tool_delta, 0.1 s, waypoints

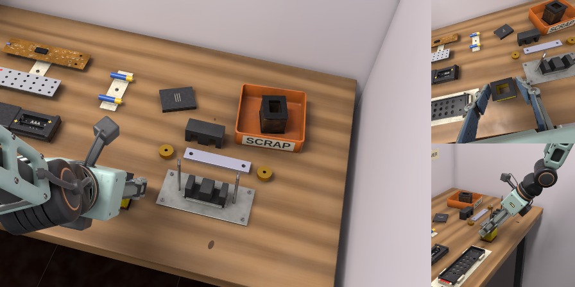R -119 682 446, 12 79 60, 98 0 -20, 66. Camera 727, 4 79 61, 100 -6 0

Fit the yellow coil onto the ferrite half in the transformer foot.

R500499500501500500479
